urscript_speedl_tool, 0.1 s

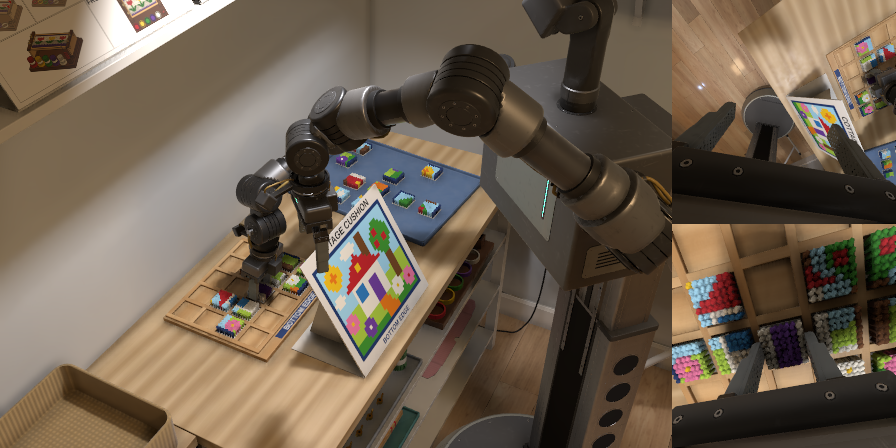R -224 1286 1408, -15 99 8, 48 0 88, 49. L -69 895 1089, 0 100 0, -29 0 96, 110. Base. Camera 1330, -2 61 79, 100 3 0

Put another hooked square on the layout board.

speedl(in_tool([-0.003, -0.001, 0.024, -0.02, 0.03, -0.01]), a=5) # right
rq_move(164) # right
speedl(in_tool([0.000, 0.000, 0.000, 0.00, 0.00, 0.00]), a=5) # left
rq_move(0) # left
set_base([0.000, 0.000, 0.00])
